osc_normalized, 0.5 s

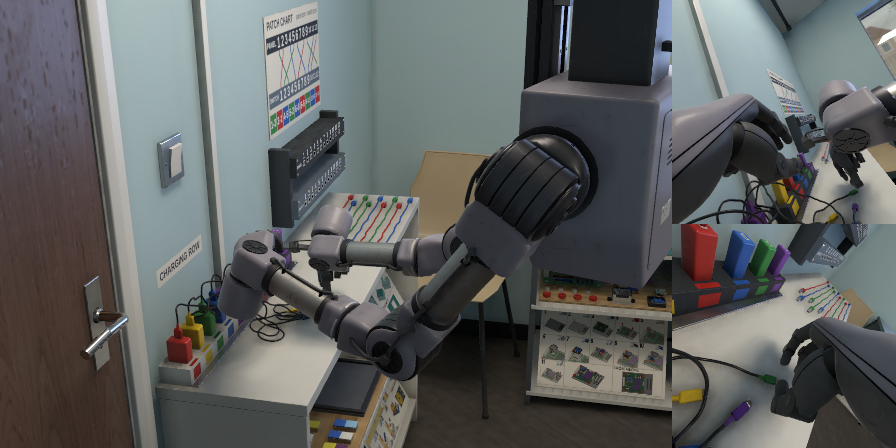R 666 -238 23, 2 -2 -100, 59 -81 3, 9, tips 16 29 108, 22 64 110, 5 43 74, -11 40 66, -27 38 59. L 639 -34 177, 26 -78 -56, -42 43 -80, 23, tips 21 -28 125, 22 -66 125, 5 -66 125, -11 -33 67, -26 -32 61. Base. Camera -301 1142 785, 53 -78 -34, -83 -55 -3

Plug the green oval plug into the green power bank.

[0.001, -0.003, -0.116, -0.001, -0.003, 0.093, 0.79, 0.000, 0.000, 0.000, 0.000, 0.000, 0.000, 0.000, 0.000, 0.000, 0.000, 0.000, 0.000, 0.000, 0.000, 0.000, 0.000, 0.000, 0.000, 0.000, 0.000, 0.000, 0.52, 0.000, 0.000, 0.000, 0.000, 0.000, 0.000, 0.000, 0.000, 0.000, 0.000, 0.000, 0.000, 0.000, 0.000, 0.000, 0.000, 0.000, 0.000]
